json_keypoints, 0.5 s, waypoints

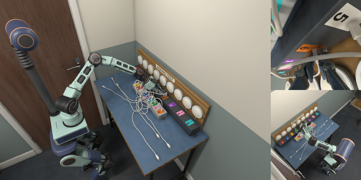R 753 -82 101, 55 -56 -62, 71 70 -1, 11. Base. Camera 117 -855 1024, 32 67 -66, 89 -46 -4
{"arm": {"points": [686.8, -15.1, 175.8, 741.5, -93.2, 101.4, 763.5, -71.5, 101.2]}, "base": [0.0, 0.0, 0.000]}

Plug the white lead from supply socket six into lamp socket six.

{"arm": {"points": [686.1, -14.6, 176.3, 736.2, -97.4, 101.9, 767.5, -66.4, 101.6]}, "base": [0.0, -0.1, 0.000]}
